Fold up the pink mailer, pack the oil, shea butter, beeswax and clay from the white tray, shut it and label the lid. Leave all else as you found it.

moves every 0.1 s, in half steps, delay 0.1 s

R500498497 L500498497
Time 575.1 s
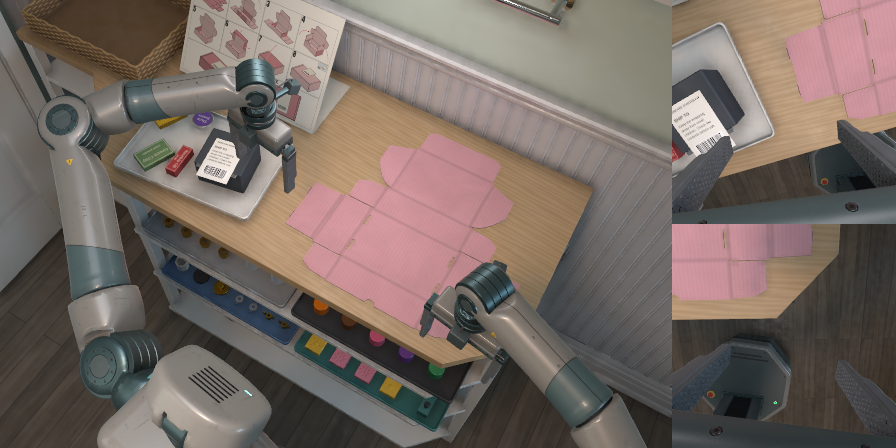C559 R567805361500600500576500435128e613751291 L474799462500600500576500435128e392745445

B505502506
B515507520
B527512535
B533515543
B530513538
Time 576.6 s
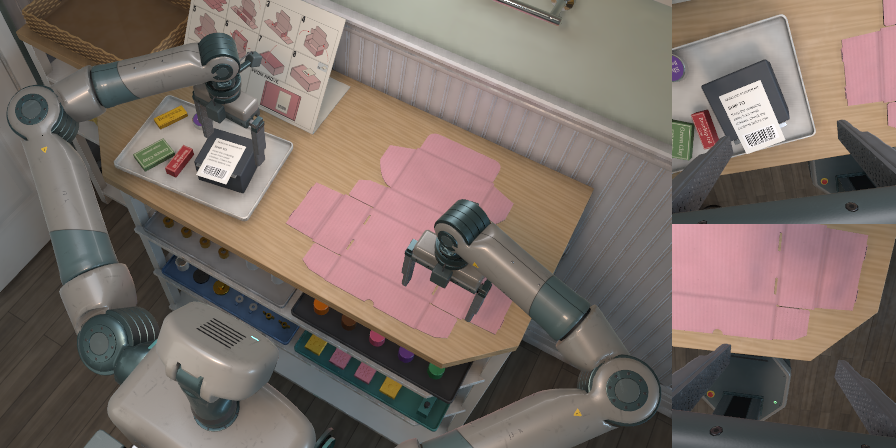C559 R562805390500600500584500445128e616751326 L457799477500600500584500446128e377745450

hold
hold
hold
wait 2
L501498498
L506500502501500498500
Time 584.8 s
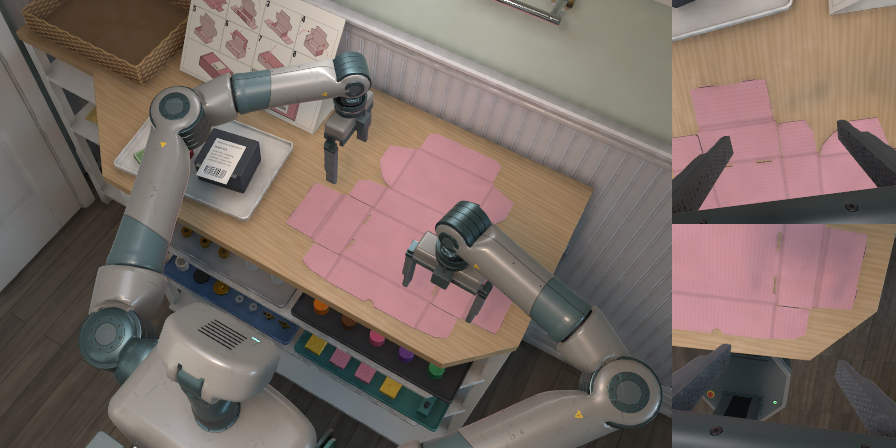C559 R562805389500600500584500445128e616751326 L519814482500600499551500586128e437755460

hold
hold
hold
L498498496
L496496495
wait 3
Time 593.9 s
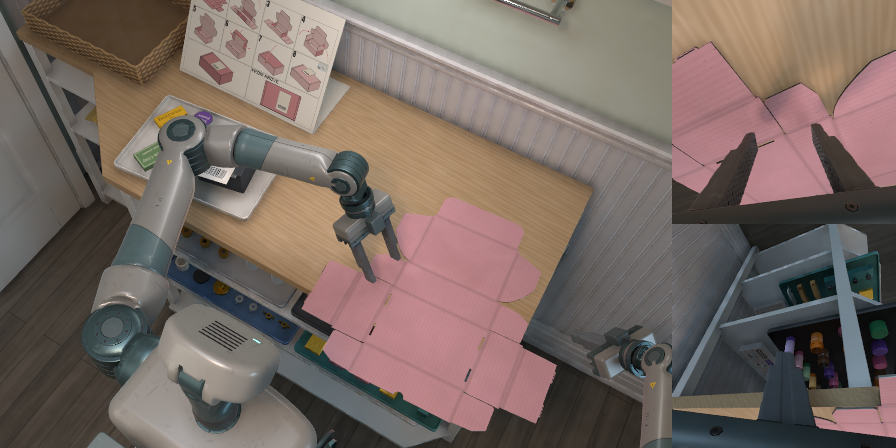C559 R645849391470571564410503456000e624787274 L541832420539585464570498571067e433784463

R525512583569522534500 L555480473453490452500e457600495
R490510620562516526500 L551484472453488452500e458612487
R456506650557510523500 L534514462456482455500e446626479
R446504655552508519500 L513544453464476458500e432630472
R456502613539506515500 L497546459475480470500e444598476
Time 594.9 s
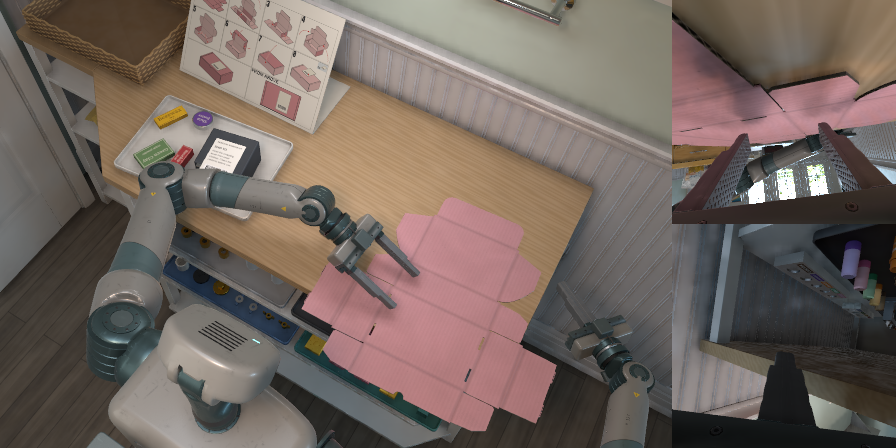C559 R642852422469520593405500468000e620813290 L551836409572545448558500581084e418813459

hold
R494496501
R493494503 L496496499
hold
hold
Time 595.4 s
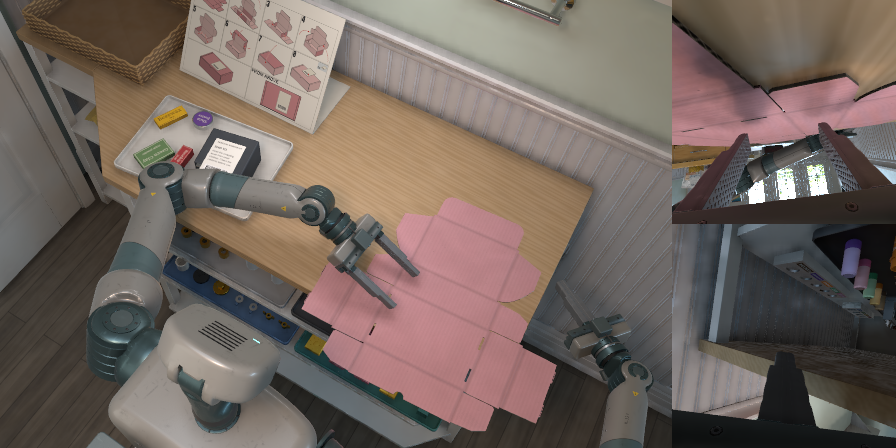C559 R642851422469520593405500468000e620813290 L550836410572545448558500581084e418813459

L497498500
hold
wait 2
R512490448483498493500 L473490486510498514488
R527484395465496488500 L451480473518496530476
R543476347450496480500 L430468464527496541500
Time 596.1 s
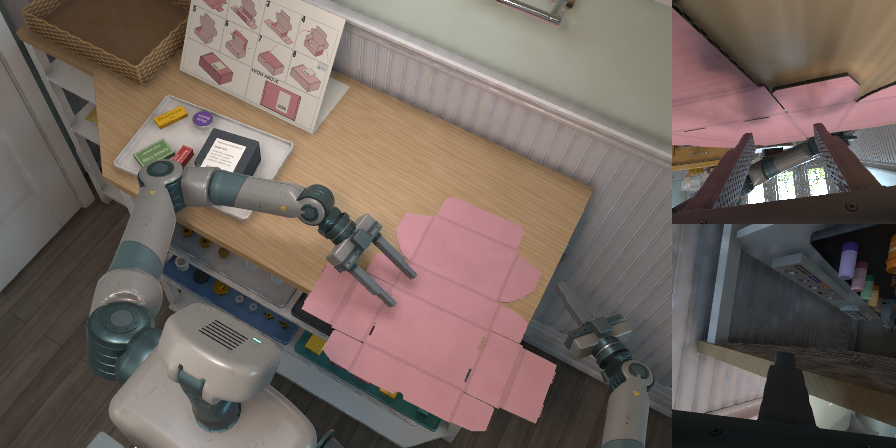C559 R643851416468528591406501467000e622807285 L547835409570552451557501582060e418807461

R542476334444494478500 L424470459528494547488
R527476356439492475500 L423482463528494547500
R507476388437486471500 L422496465528494547488
R483476423432482465500 L422506465528494547500
R467474446428478460500 L420512464528494547488
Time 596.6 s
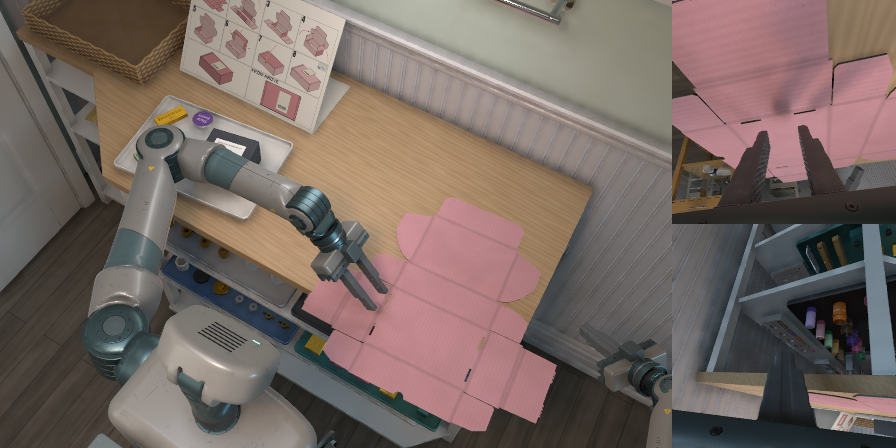C559 R647846389471567569409503459000e623787270 L532832400550580467553502585036e424784464

R459468457425476457500 L419512463530494548500
R459464461426476456500e511430578 L419512463530494548488e588410486
R459460461426476456500e510428595 L418510464530494548500e593410479
R457460463428474457500 L418508464527494548488
R438464477441462462500 L418506464527494548500
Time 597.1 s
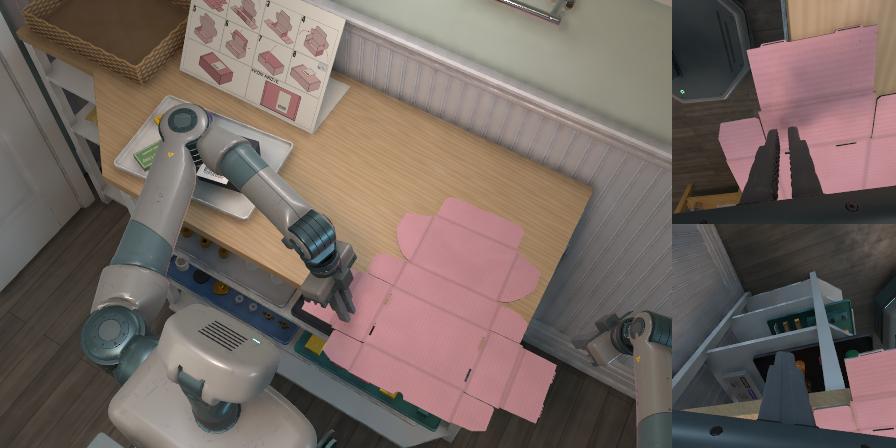C559 R639840381489597522418503442000e625773283 L515835393521597487549501587000e441766461

R417470493457448470500 L422504468527494545500
R388482514475432480500 L444502476522496532500
R375490525488426489500
R402494522495444497500
R442496513
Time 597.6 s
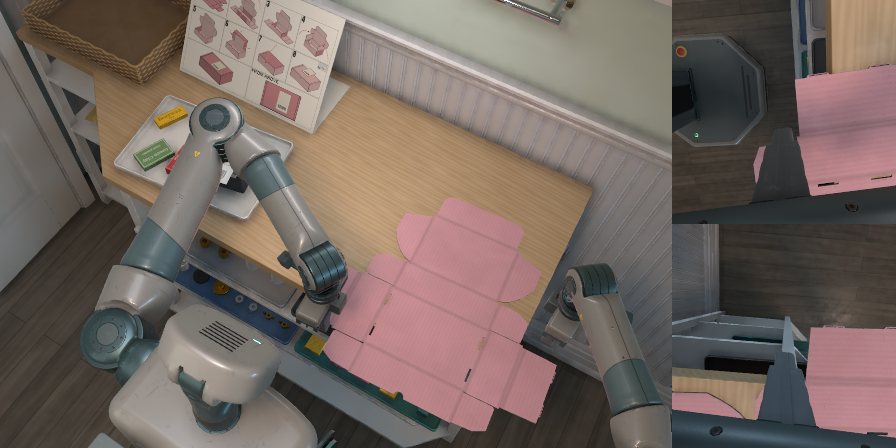C559 R619836383501600501450501413000e625768297 L505836389501600501546499589000e455757455

hold
hold
hold
hold
hold
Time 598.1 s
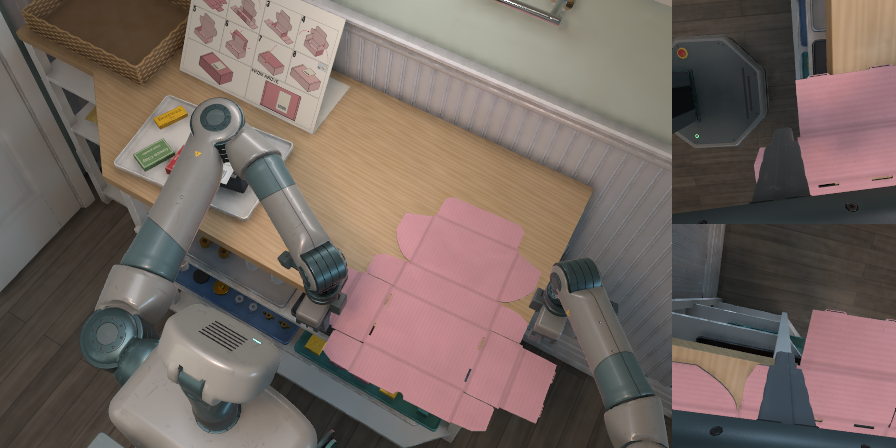C559 R617836383500600501454500411000e625768298 L505836389500600501546499589000e455757455

hold
R498498499
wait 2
R497514498 L496518499
R494530498e500506503 L497536500
R492536497 L499540502
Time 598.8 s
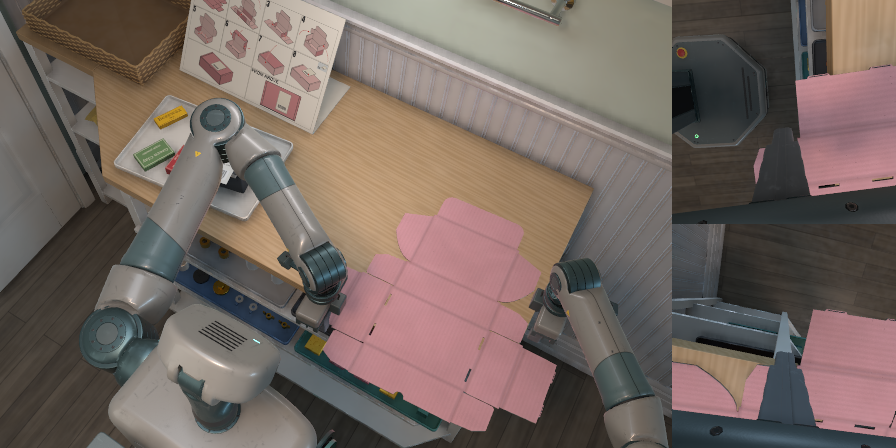C559 R617838383500600501454501411000e625768298 L505838389500600501546499589000e455759456

R491526496 L503530502
R486512495 L508514503
R485504494 L512506504
R489500495500502500500 L513502509500502500500
R495498497500504500500 L510500517500504500500
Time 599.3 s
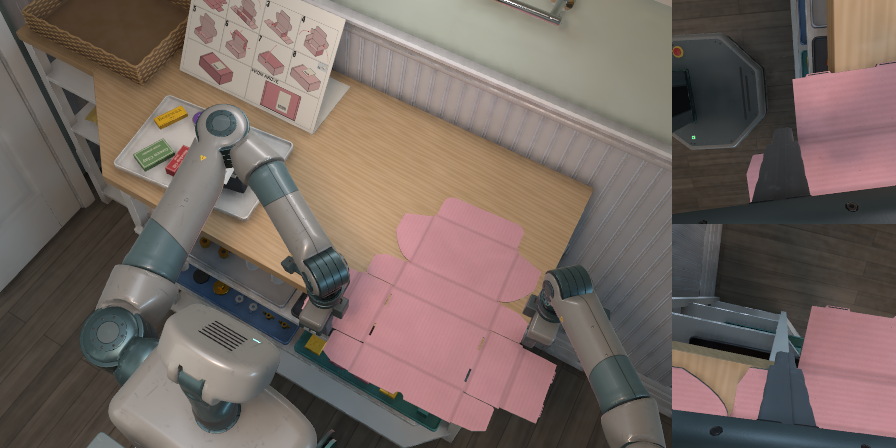C559 R614842382500600501454500411000e625769298 L507842390500600501546499589000e457763456

R502498497500508500500 L511500527500508500500
R507498497500510500500 L512498532500510500500
R508496496500510500500 L512498535500512500500
R509496494500510500500 L514498536500510500500
R508496496500510500500 L513498534500510500500
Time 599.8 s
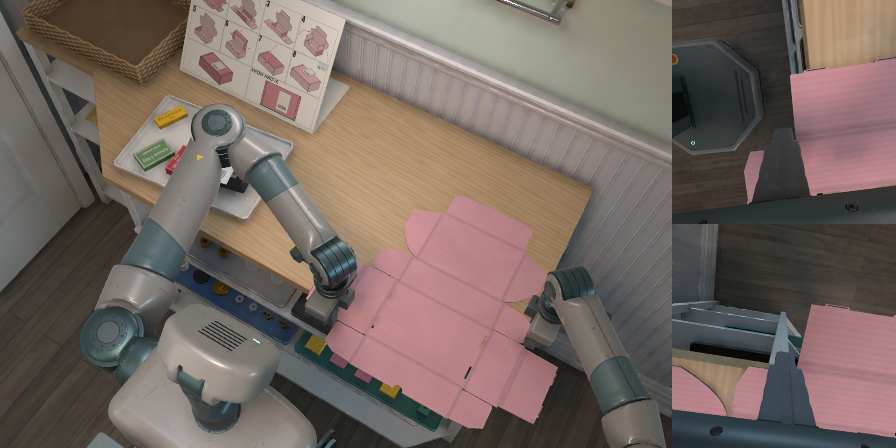C559 R616842382499600501448500414000e625769297 L510842396500600500552500585000e453764457

R508498496500510500500 L513498531501510498500e488500504
R507498497501510498500 L511498530501510498500e488498504
R505498496501510498500 L511498530501508498500
R505498496500510500500 L513498534500508500500
R506498495500510500500 L515500537500510500500
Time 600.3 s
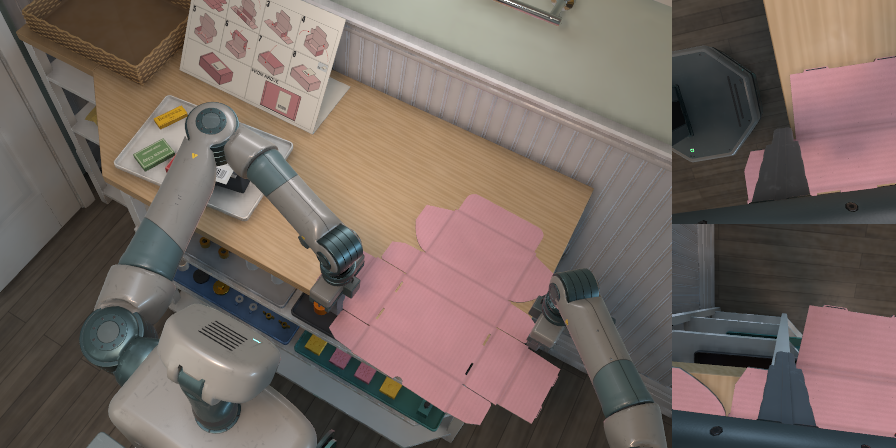C559 R618842381500600501442501418000e625769296 L513842402500600500558500582000e451764458

R508498496500512500500 L522500545500514500500
R511498495500514500500 L525500549501516498500
R511496495500518500500 L527498553501516498500
R509496494500518500500 L529498557501518498500
R508496496500518500500 L529498559500518500500
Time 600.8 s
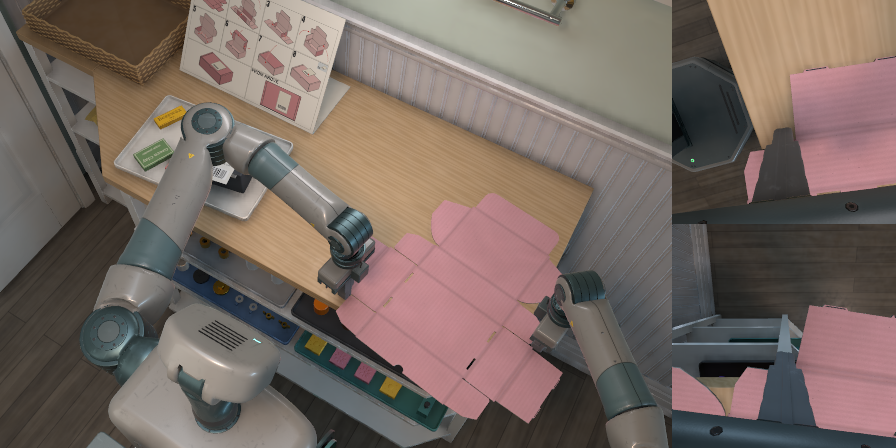C559 R620842380499600501434500425000e625770294 L519842413500600500566500575000e448766459

R508498496500518500500 L532498559500518500500
R508498496500518500500 L530498558501518498500
R506498495498518499500 L531498553501516498500
R505496496500514497500 L527498548501514498500
R502496497501512498500 L523498540501512498500
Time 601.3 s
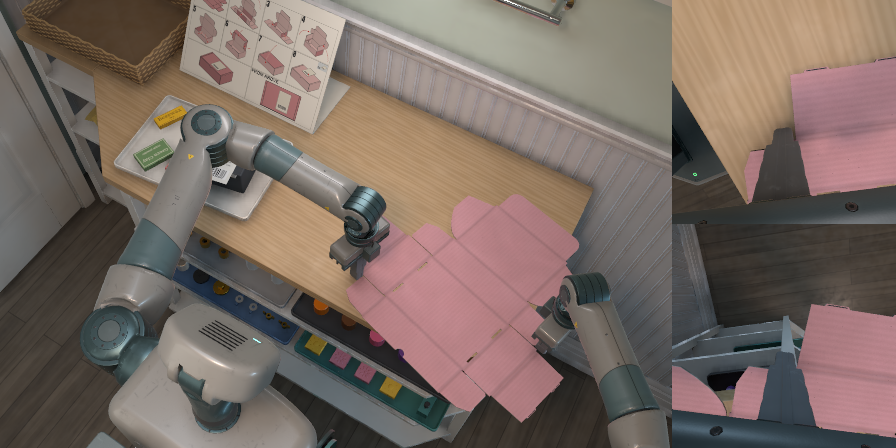C559 R622842379500600501425500434000e625770294 L526842424500600500575500566000e448767459

R501498498500508500500 L513498526
R507498497502504501500 L506494512e504494498
R542494495505504503500 L498470503
R578494496514506508500 L496448499500500497517
R586504509533510518500 L510448490486498485500
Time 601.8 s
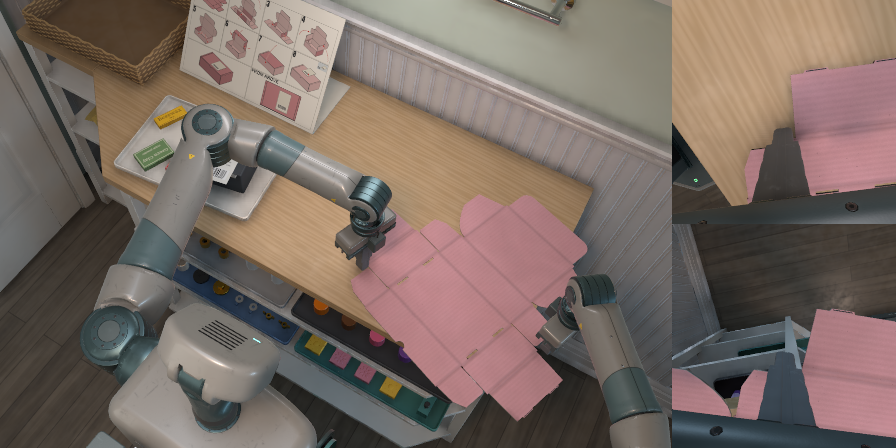C559 R628842379498600503422501437000e625771291 L527839428501600500577499563003e448765459

R571518528554516531500 L530464477469494471530
R555526543566520539500e497550424 L547480472457490460500
R549526552573522541500e493554429 L555486470453488455517
R550522554573524541500 L556486468452488454500
R552520551576526541500 L558484470453490452517
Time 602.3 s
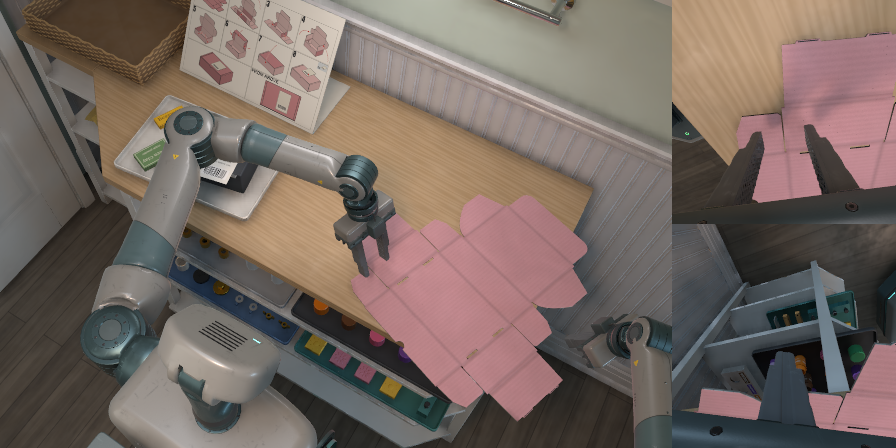C559 R641847387476586546414503449000e625780277 L536833422526593475573498568050e437775463

R555518551576526541500 L557482471453490452500
R553516554575526540500 L555482473453488452516
R525512583569520534500 L554480472453488452500
R490508620564516527500 L551484472453486452500
R456506650557510523500 L535514461457482453500e448622481
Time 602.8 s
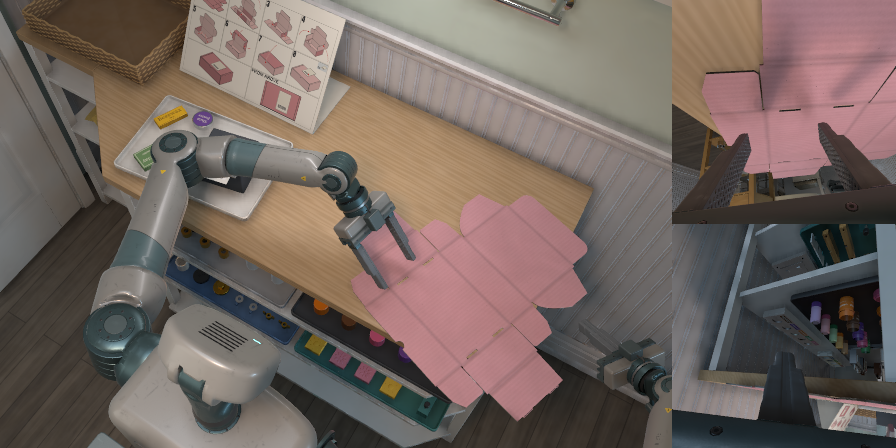C559 R649850401468545583407501464000e623797277 L549830416556567451567499574083e427796463

R445504652552508519500 L513544453464478458500
R457502611537506514500 L498544457475482470500
R473500559 L494526474
R489496519
hold
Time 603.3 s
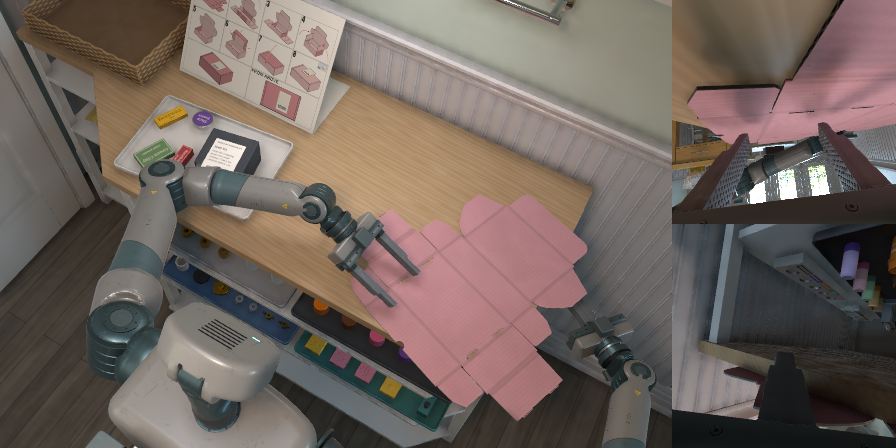C559 R642851422468521592405501468000e620812290 L551836410572545448559500581083e418812459

hold
R496498502502500501500
hold
hold
hold
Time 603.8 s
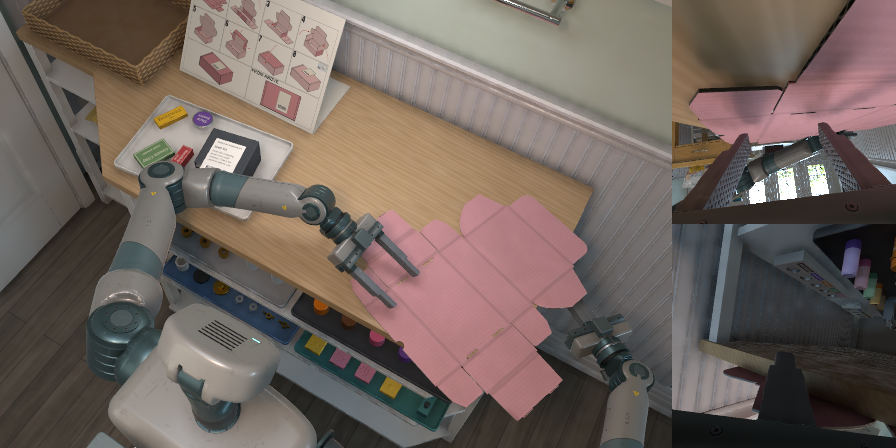C559 R642852422468520593405500468000e620813290 L550836410572545448558500581083e418812459

R496480499 L496510499
R494468498500502500500 L496522499
R495468497 L496532499
R495478497 L496532499
R497484498 L496526499
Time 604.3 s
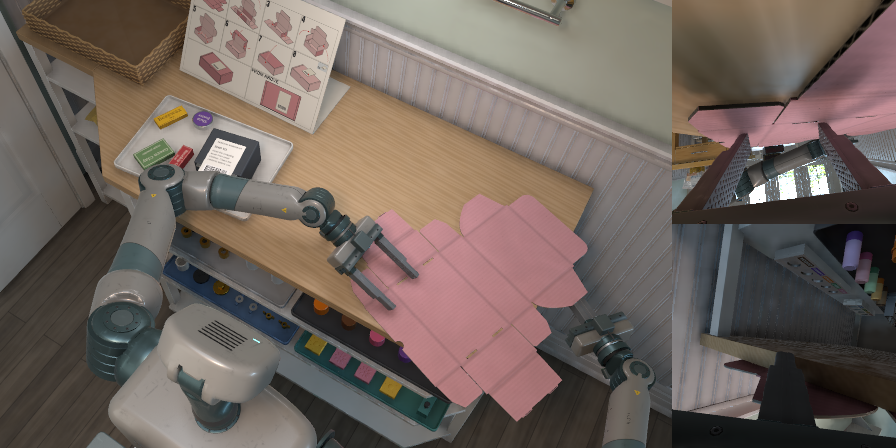C559 R642847422469520593405500469000e621811288 L550839410573544448558500581083e417815458

R496476502
R495440511503496500500e509472509
R489398516506492502500e512458511
R468362504510486502500e516448499
R441352483509480504500
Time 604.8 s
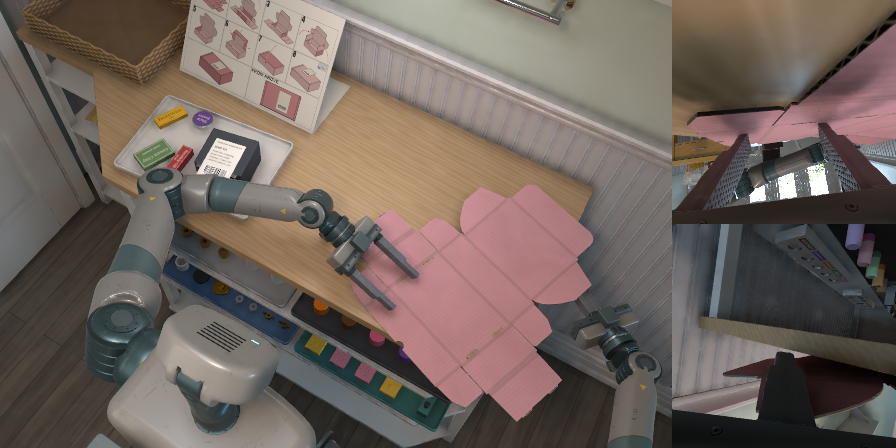C559 R640834423466517592406501465000e622805288 L550839410574542447558500581083e417816458

R415360458508472503500
R396380442503466502500
R386414436498460499500
R383446433493456495500
R384474439492452494500
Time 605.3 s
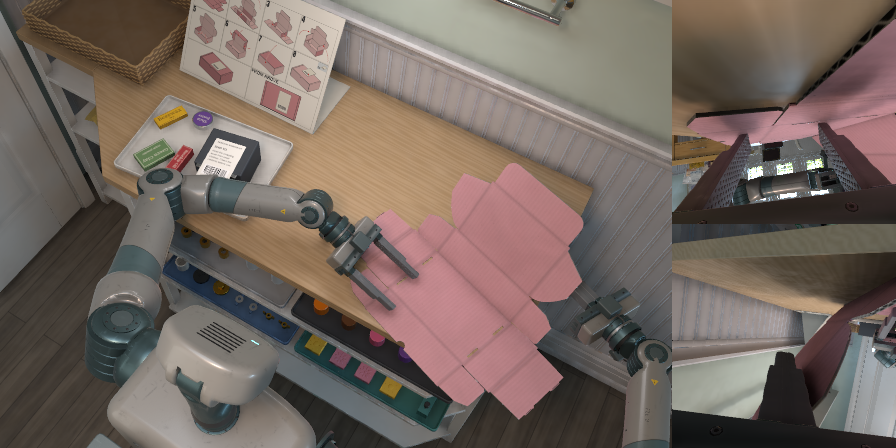C559 R620811412445515582417501444000e624795279 L550839410574542447558500581083e417816458

R388494444490452493500e505480513
R393498455488454489500
R396498464486458485500
R405516473483464479500
R419546480481472475500
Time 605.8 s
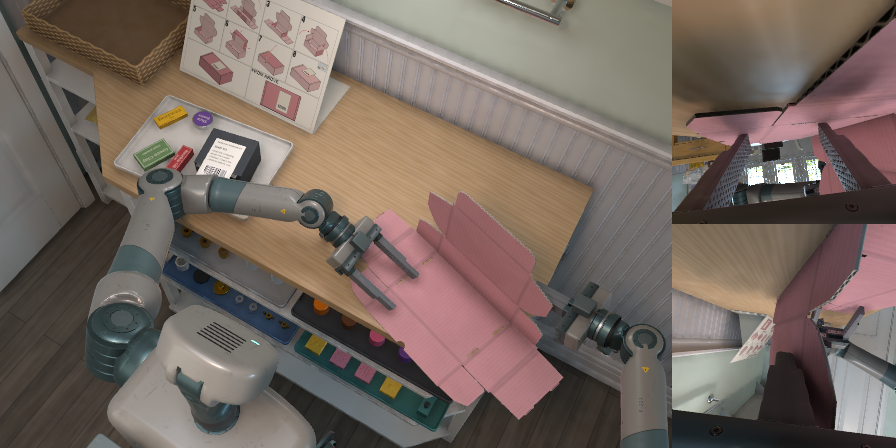C559 R598810403425527560438501421000e625791281 L550839410574542447558500581083e417817458

R439574489481482472500
R458588497477492470500
R468584500471504461500
R471572499466514454500
R472554498471518461500
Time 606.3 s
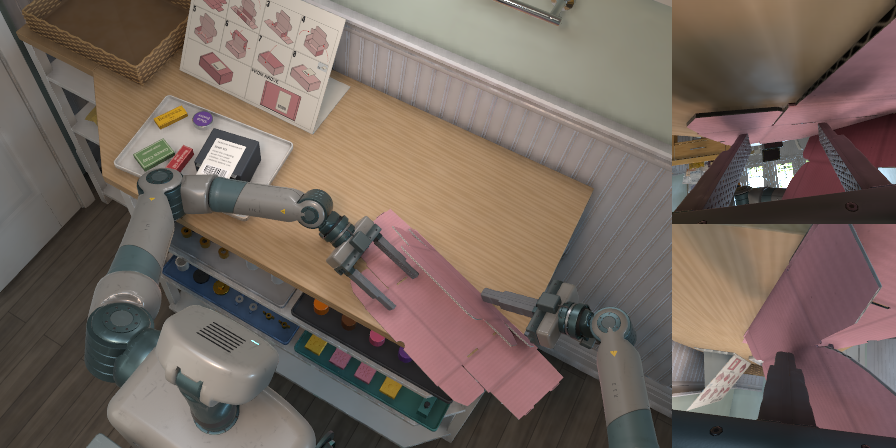C559 R589826401432555548442500418000e625787284 L550839410574542447558500581083e417816458

R475548497482520473500
R479554495e500494490
R479566492495506497500
R482562495
hold
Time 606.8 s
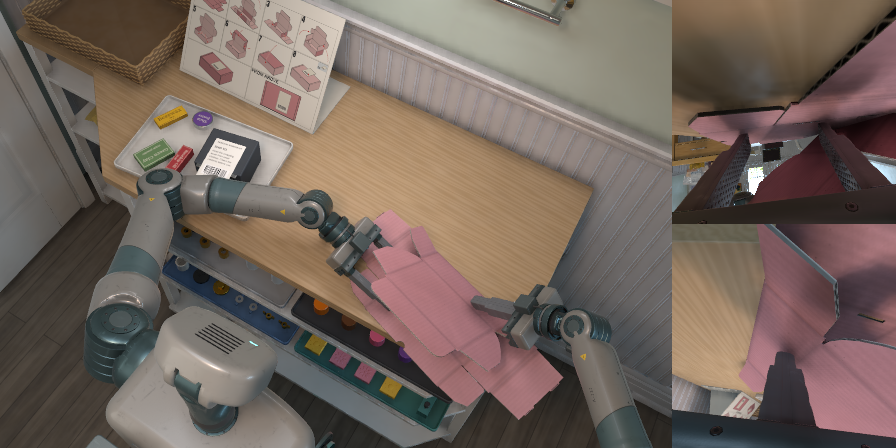C559 R586833401444565551434503425000e625784282 L550839410574542447558500581083e417817457

hold
hold
hold
hold
hold
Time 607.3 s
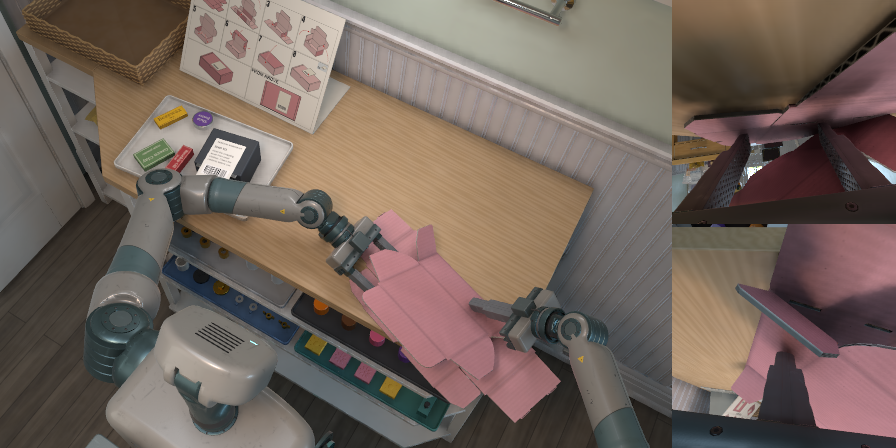C559 R586835401444565551434503425000e625785282 L550839410574542447558500581083e417817457

hold
hold
R492516497
R505488503498496503500
R523456509501494506500
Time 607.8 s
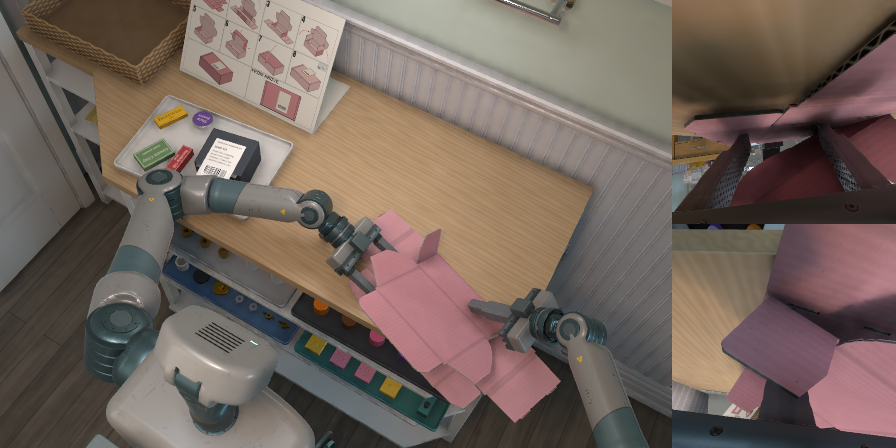C559 R586835401443565550435502424000e625785283 L550839410574542447558500581083e417817457

R552442512508492513500
R579446509513490516500
R596476499515492520500
R603500489515496517500
R607516479510502514500
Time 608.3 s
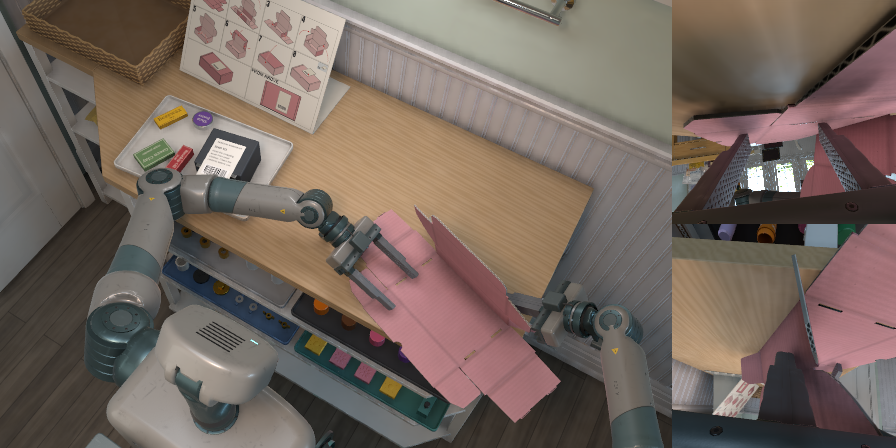C559 R601828401434555551439500421000e625788285 L550839410574542447558500581083e417816458

R610520472509506509500e500516503
R612536466503502502500
R604552463500498497500
R572546474
R536528486
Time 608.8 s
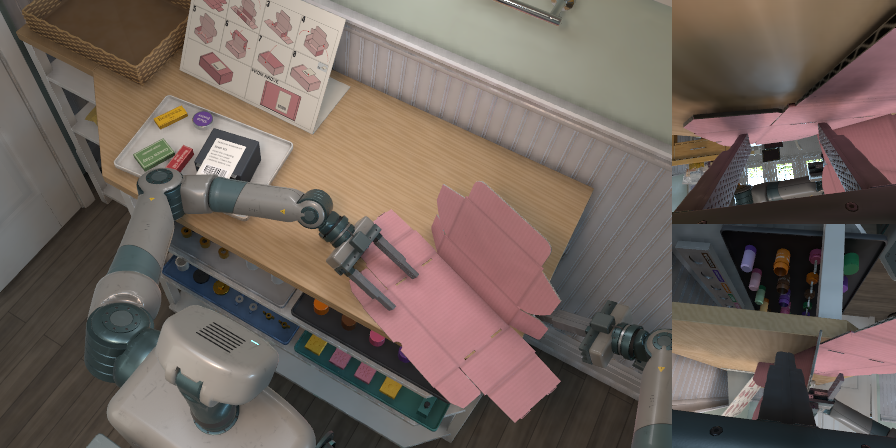C559 R623836395432552553439501421000e625791287 L550839410574542447558500581083e417816458

hold
hold
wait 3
R499500502
R500502503
hold
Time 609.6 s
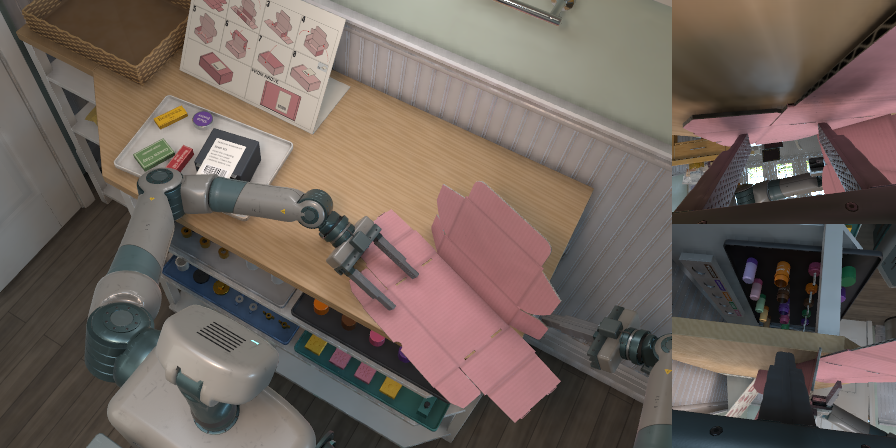C559 R624837394433552552439501421000e625792287 L550839410574542447558500581083e417816458

hold
hold
hold
R477502474498504499500
R457504450498508499500
R439502430497516498500
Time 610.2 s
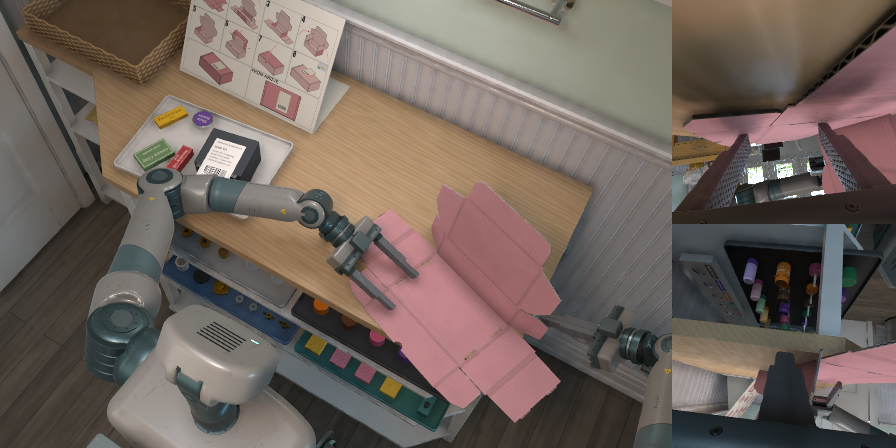C559 R623838393433553553438501421000e625791282 L550839410574542447558500581083e417816458

R433496429498522496500
R422492443497528498500
R416488463497532498500
R410488493497532498500
R409490519497528498500
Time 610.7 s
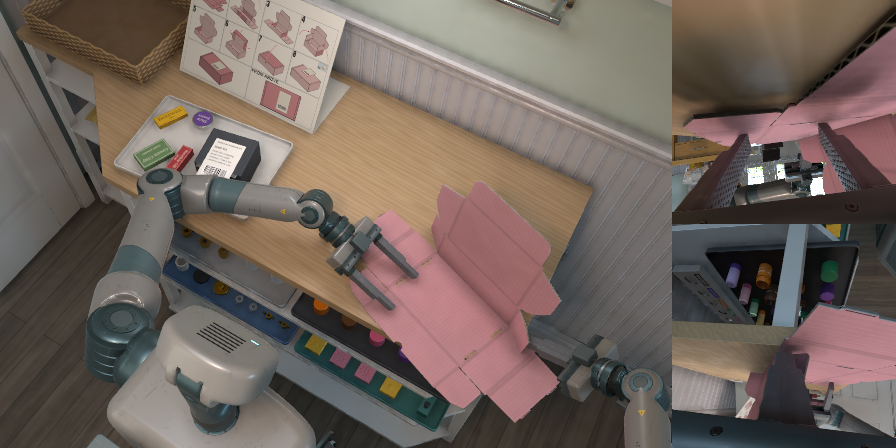C559 R608837381445556563425501434000e620786257 L550839410574542447558500581083e417816458

R419492550498524499500
R435496572500520500500e513500538
R464502590500518500500
R489506592500514500500
R501504569
